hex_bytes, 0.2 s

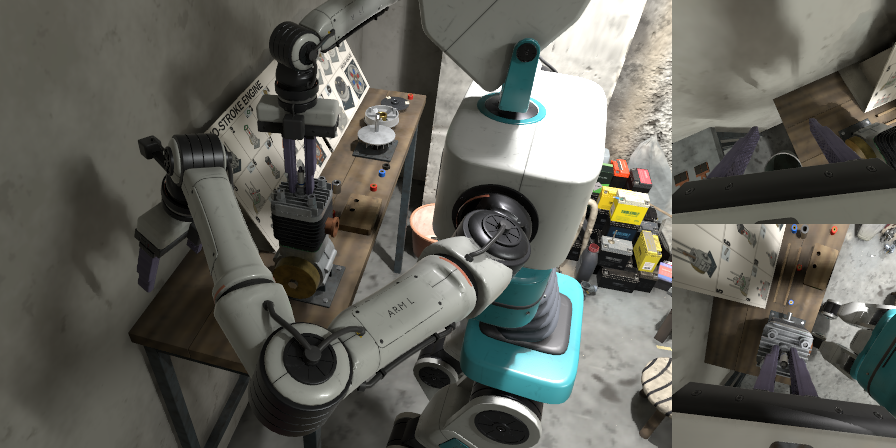R -62 574 783, 0 100 0, 99 0 -15, 20. L -261 595 603, -35 91 23, 54 0 84, 93. Base. Camera 824, 0 65 76, 100 0 0

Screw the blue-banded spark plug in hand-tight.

8028068017FF8019D9FFF800800800800800800466800800800
